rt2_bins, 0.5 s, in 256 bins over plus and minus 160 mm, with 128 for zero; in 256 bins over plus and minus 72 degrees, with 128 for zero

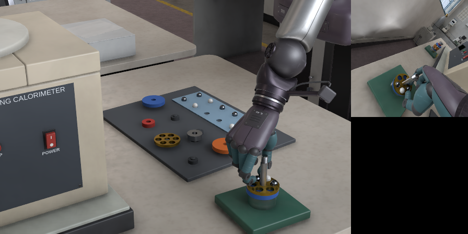R 498 353 59, 0 0 -100, 92 40 0, 8, tips 18 30 107, 18 61 109, 7 44 63, -10 42 57, -22 41 51. Base. Camera 1063 1105 631, -42 -80 -43, -88 47 -1

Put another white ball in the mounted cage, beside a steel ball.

0 128 127 143 128 128 128 232 128 127 128 129 128 127 128 128 133 128 127 132 128 128 134 128 128 128
